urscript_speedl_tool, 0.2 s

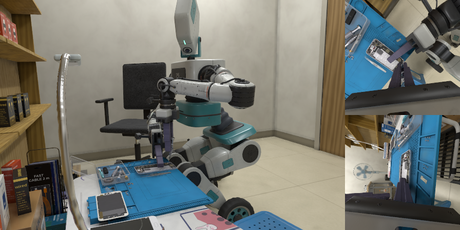R -61 354 998, 14 34 -93, -5 94 34, 0. L -24 299 1032, 0 100 0, 38 0 92, 9. Camera 373, -1 16 99, 100 3 0

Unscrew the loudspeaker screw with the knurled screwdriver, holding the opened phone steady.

speedl(in_tool([0.000, 0.000, 0.000, 0.00, 0.00, 0.00]), a=5) # right
rq_move(255) # right
speedl(in_tool([0.000, 0.000, 0.000, 0.00, 0.00, 0.00]), a=5) # left
rq_move(254) # left
